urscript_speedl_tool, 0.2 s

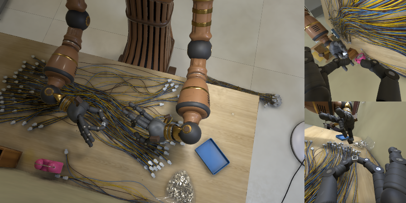R -189 917 201, 86 17 -47, -38 -38 -84, 4, tips 0 -13 145, 23 86 141, 0 9 146, -23 86 141. L -69 917 182, -87 47 15, 25 68 -69, 23, tips 0 21 129, 23 -102 129, 0 -19 131, -23 -99 133. Camera 1056, 1 95 31, 100 -1 0

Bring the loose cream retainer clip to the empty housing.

speedl(in_tool([0.001, -0.001, 0.002, 0.00, 0.00, 0.00]), a=5) # right
rq_move(255) # right
set_thumb([0.000, 0.000, 0.000]) # right
set_index([0.000, -0.036, 0.017]) # right
set_middle([0.000, 0.000, 0.000]) # right
set_ring([0.000, -0.036, 0.017]) # right
speedl(in_tool([0.095, 0.065, -0.158, -0.35, 0.07, 0.62]), a=5) # left
rq_move(209) # left
set_thumb([0.000, 0.000, 0.000]) # left
set_index([0.000, 0.000, 0.000]) # left
set_middle([0.000, 0.000, 0.000]) # left
set_ring([0.000, 0.000, 0.000]) # left
